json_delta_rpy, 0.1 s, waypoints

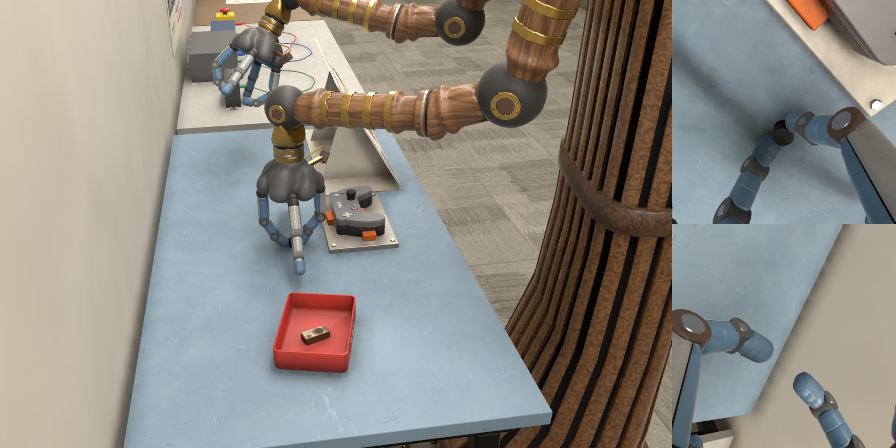R 711 -373 189, 48 31 -82, 88 -17 45, 33, tips 0 -26 163, 143 0 160, 0 26 163, -146 0 158. L 547 4 20, 0 0 -100, -99 -16 0, 16, tips 0 16 180, 146 0 158, 0 -19 180, -146 0 157. Base. Camera 422 1212 740, 3 -87 -49, -100 -2 -2

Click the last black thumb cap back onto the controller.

{"right": {"position": {"x": 0.2, "y": 0.0, "z": 0.0}, "rotation": {"roll": -0.2, "pitch": 0.5, "yaw": 0.3}, "thumb": {"thumb_x": 0.0, "thumb_y": 0.2, "thumb_z": 0.8}, "index": {"index_x": 3.7, "index_y": 0.0, "index_z": -3.6}, "middle": {"middle_x": 0.0, "middle_y": -0.2, "middle_z": -0.8}, "ring": {"ring_x": 0.0, "ring_y": 0.0, "ring_z": 0.1}}, "left": {"position": {"x": -0.2, "y": 0.0, "z": -0.6}, "rotation": {"roll": -0.1, "pitch": -0.3, "yaw": 0.2}, "grip": 0.00, "thumb": {"thumb_x": 0.0, "thumb_y": -29.4, "thumb_z": -22.3}, "index": {"index_x": -10.2, "index_y": 0.0, "index_z": 7.8}, "middle": {"middle_x": 0.1, "middle_y": 41.8, "middle_z": -34.1}, "ring": {"ring_x": 10.0, "ring_y": 0.0, "ring_z": 7.9}}, "base": {"forward": -0.1, "left": -0.7, "turn_left": 0.0}}
